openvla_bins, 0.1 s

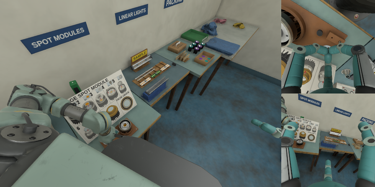R 352 53 309, -63 -54 55, 77 -32 56, 142, tips 0 -82 147, 71 41 147, -71 41 147. L -170 271 668, 0 64 77, 26 74 -62, 3, tips 0 10 132, 8 -5 132, -8 -5 132. Base. Head 25 50. Camera 757, 0 -64 -77

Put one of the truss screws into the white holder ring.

128 128 128 128 128 128 255 128 128 128 128 128 128 128 128 128 128 128 128 128 128 128 0 128 128 128 128 128 128 128 128 128 128 128 128 128 128
